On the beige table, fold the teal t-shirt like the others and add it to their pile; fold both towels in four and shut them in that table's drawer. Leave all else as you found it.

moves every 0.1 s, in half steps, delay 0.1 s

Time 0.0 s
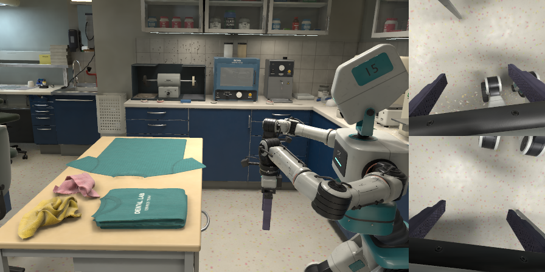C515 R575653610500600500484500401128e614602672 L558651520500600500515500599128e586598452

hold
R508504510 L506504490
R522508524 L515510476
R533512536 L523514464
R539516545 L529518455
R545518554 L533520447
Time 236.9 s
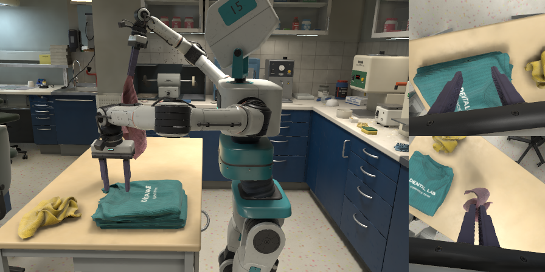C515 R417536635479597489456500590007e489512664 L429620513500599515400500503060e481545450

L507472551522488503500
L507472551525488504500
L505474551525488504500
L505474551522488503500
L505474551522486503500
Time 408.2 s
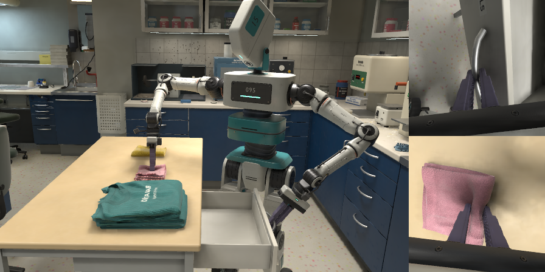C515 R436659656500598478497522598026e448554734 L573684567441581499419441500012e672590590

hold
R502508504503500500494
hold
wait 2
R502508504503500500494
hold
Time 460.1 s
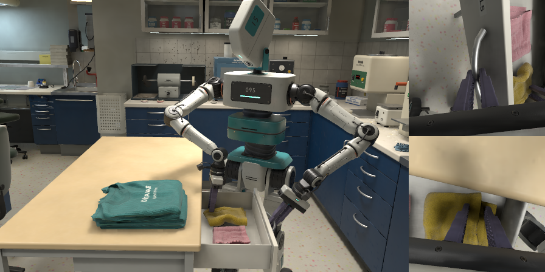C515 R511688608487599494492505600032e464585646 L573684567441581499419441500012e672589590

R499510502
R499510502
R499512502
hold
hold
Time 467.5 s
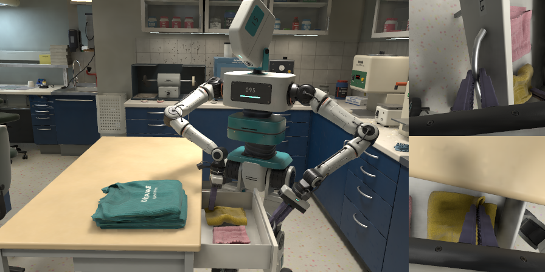C515 R511687608487599494495505600004e464584646 L573684567441581499419441500012e672589590

R509494515496508499500
R509496515496508499500
R509498515497508500500
R509500515496506502500
R509504512494504501500e499518514
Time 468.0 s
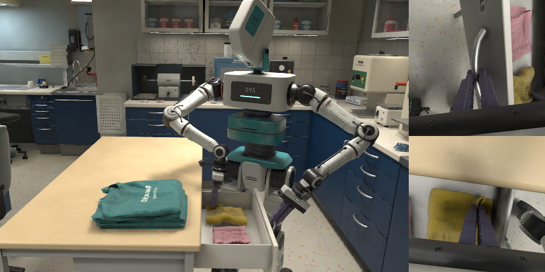C515 R513685611486599491502510600004e463586649 L573684567441581499419441500012e672589590

R506510512496504499500e498524519
R503516510497504500500e500522516
R504520508497504500500e504518508
hold
R502504501
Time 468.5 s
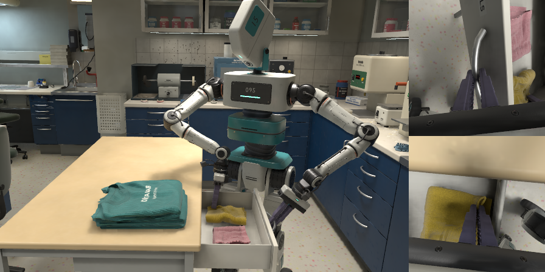C515 R515689614486598488505513599004e463591652 L573684567441581499419441500012e672590590

hold
hold
R501500498504502501505
R503500500510502500514
R502498501513502500500
R500496500513502500516
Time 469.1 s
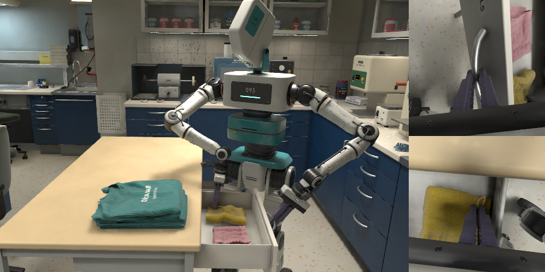C515 R515689614486599494507507600008e464591650 L573684567441581499419441500012e672590590

R502496501508502499500
R502496501506502499500
R500496500506500499500
R500494500
R500484503
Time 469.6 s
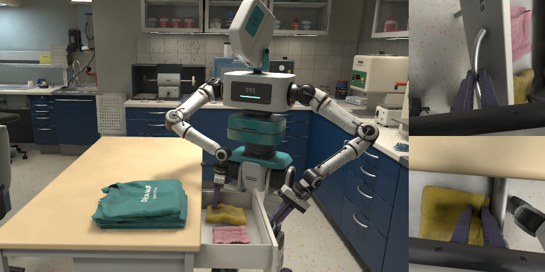C515 R515688614486599500507501600020e465590649 L573684567441581499419441500012e672590590

R502472504502498501503
R502460501
R503452500500498500504
R504448498500498497500
R508448493501496496506e489468494
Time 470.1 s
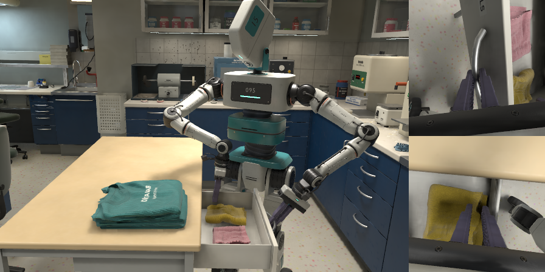C515 R516678615486599500506501600024e463586648 L573684567441581499419441500012e672590590

R511446489501496496500
R515442484501496496500
R519440476501498496500
R522436472501498496504
R525432469500496497500
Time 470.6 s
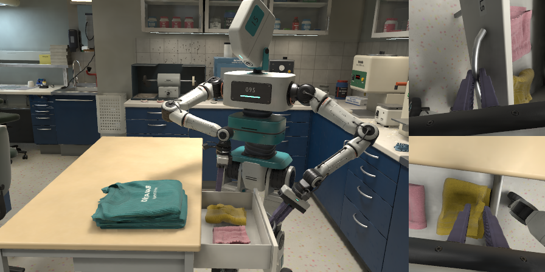C515 R519662610491600500503500600030e461578646 L573684567441581499419441500012e672589590

R525436469500496497500
R515460481500498497500
R505488494
hold
hold
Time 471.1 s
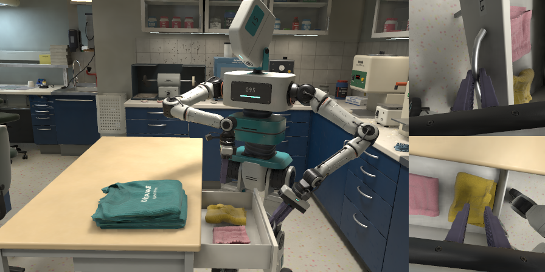C515 R523651605493600499501501600030e463573642 L573684567441581499419441500012e672589590

R500500500
hold
R499492502501500498507 L501502498
R495480506 L493502499
R491470511501500496515 L481502498
R487470513499500494500 L466502498
R484472513501500496507 L453502499
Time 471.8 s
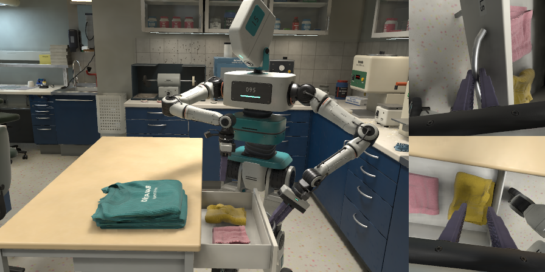C515 R523647606495600500501500600045e461571643 L572684567442581499419442500012e672590590

R484472513501500496500 L444502500
R482474514501500496508 L440502499
R480476515502500494500 L437502499
R479478517502500497507 L434502499
R476480517501500498500 L434502499
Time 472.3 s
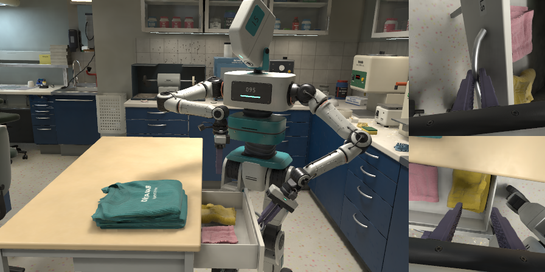C515 R518639611499600500501500600060e455567650 L560684567443582499418443500012e664598588

R475480519500500500508 L434502499
R472480519 L434502499
R470482519500500500508 L434502499502502504500
R467484520 L434502499
R464482523503500500507 L434502499
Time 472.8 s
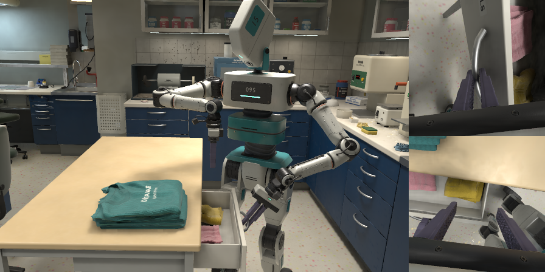C515 R511633616500600499501501600083e449564658 L544684567442581500419442500012e652606587

R461482523 L434502499
R459484523500500500508 L434502499
R456486524 L434502499
R453486524500500500507 L437502499
R451486527 L440502499
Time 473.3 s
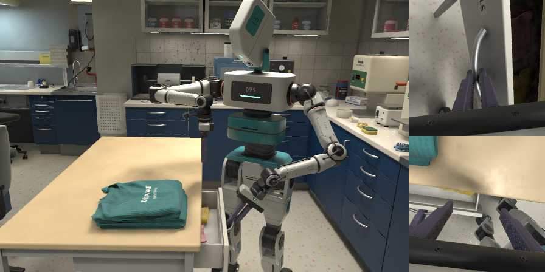C515 R500629623500600500501500600098e442561671 L528684567442581500419442500012e638611586

R449486529502500501508 L444502500
R448488528 L447502499
R445490528502500501507 L454502500
R442490531 L460502499
R440492531500500500508 L467502500
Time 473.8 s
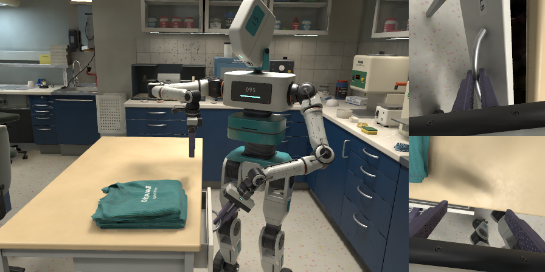C515 R486625631500600500501500600120e438559688 L515684567442581500419442500012e625613586

R438494533 L473502499
R452496526 L480502500
R477498513
hold
hold
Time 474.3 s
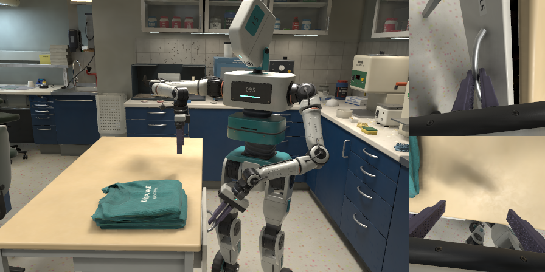C515 R473623638500600500500500600128e438557704 L511684567442581500419442500012e621614586

hold
L490502500
L486502499
L483502499
L483502499
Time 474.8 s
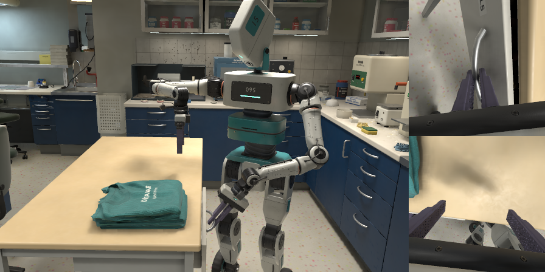C515 R474623638500600500500500600128e438557704 L510684567442581500419442500012e620614586

L483502499
L480502500
L480502500
L483502499
L483502499
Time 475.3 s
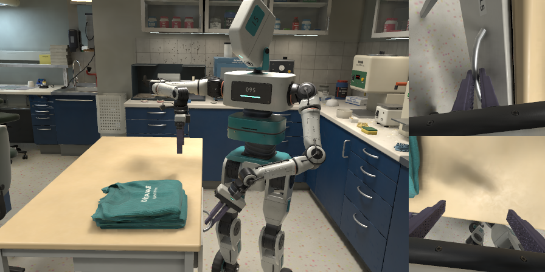C515 R474623638500600500500500600128e438557704 L507684567442581500419442500012e617614586

L483502499
L486502499
L490502500
L491502498
L490502500
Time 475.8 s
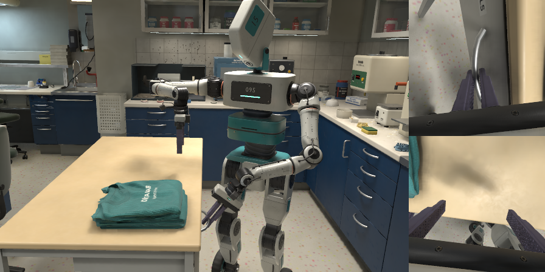C515 R474623638500600500500500600128e438557704 L504684567441581500419441500012e614614586

L488502499
L488502499
L498502499500500500500
hold
hold
hold
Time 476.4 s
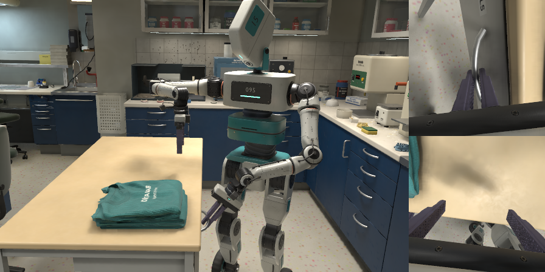C515 R473623638500600500501500600128e438557704 L504684567442581500419442500012e614614586

hold
hold
L500500500
hold
hold
hold
L500500500500500500513
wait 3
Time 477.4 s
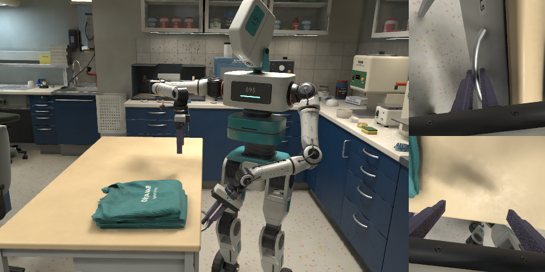C515 R473623638500600500501500600128e438557704 L504684567442581500419442500024e614614586

hold
L500496500
L503492500
L506488499
L508486499
L511484499
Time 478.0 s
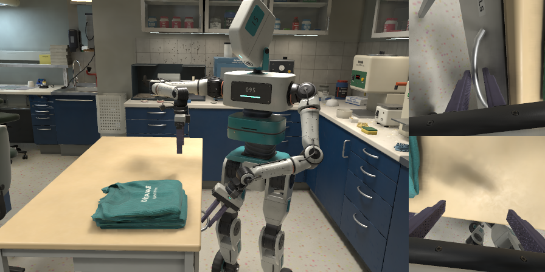C515 R473623638500600500500500600128e438557704 L504682567442581500419442500025e615613586

L514482498498500499500
L514482501
L517482501500500500505
L521480499
L526478500501500498510
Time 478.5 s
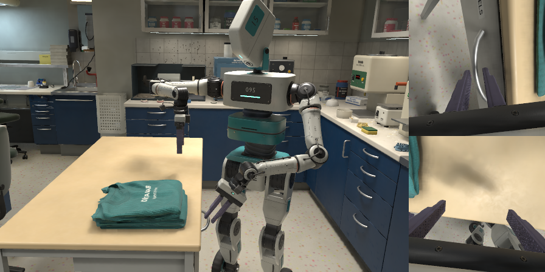C515 R473623638500600500500500600128e438557704 L508678567442581500419442500025e620613584

L530476501
L533474500500500500505
L536472500
L538472500500500500515
L538472500
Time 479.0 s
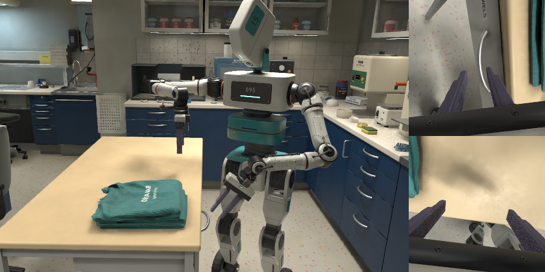C515 R474623638500600500500500600128e438557704 L517671567442582500418442500040e629610583

L537470498500500500515
L537468498
L538466500500500500514
L540466498
L541466497501500498515e540470491
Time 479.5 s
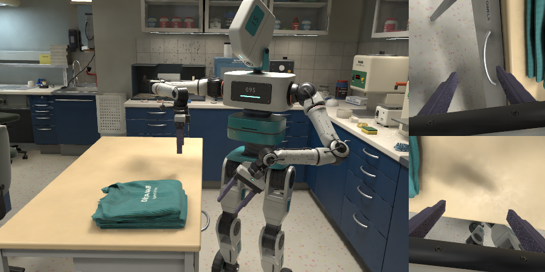C515 R473623638500600500501500600128e438557704 L528662567442581499419442500084e641606582

L541464497
L542462495500502500514
L544462496
L545460497502500501515
L545458497
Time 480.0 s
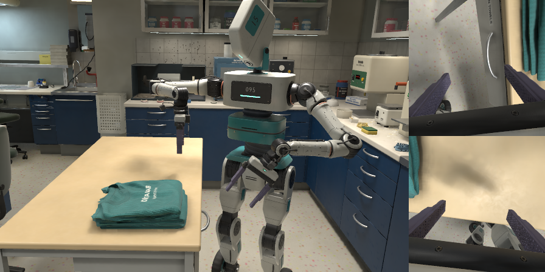C515 R473623638500600500501500600128e438557704 L539651566442582499418442501113e652598581

L544460496
L528474497
hold
hold
hold
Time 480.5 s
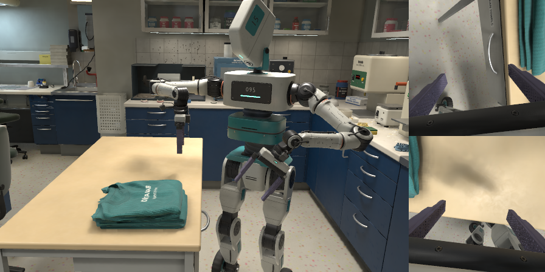C515 R474623638500600500501500600128e438557704 L548643565442581500419442500128e661591581

hold
hold
hold
hold
hold
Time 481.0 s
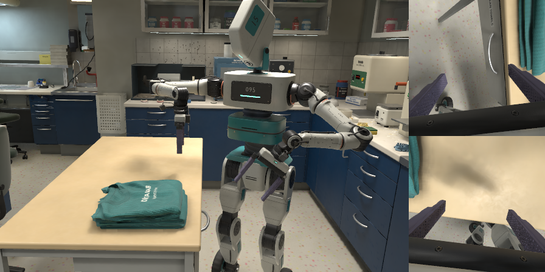C515 R473623638500600500501500600128e438557704 L548643565442581500419442500128e661591581

hold
hold
hold
hold
hold
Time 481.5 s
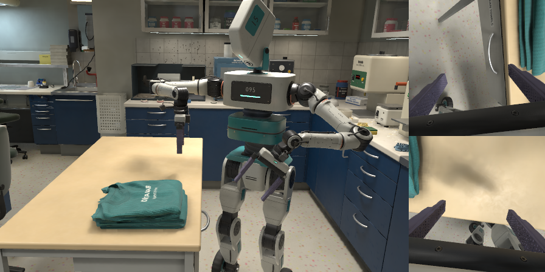C515 R474623638500600500500500600128e438557704 L548643565442581500419442500128e661591581

done
